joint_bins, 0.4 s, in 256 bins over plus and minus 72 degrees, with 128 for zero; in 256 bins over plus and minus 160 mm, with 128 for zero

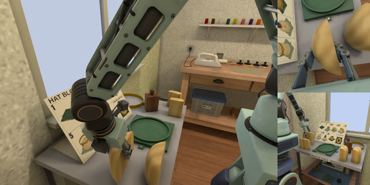R joints -47 43 -21 106 -12 43 -57, 455 136 100, 5 -40 -91, -99 -12 0, 56. Torso joints 427. Base. Camera 249 442 496, 36 -83 -43, -91 -41 2

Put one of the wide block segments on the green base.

141 117 124 135 123 127 117 88 128 128 128 128
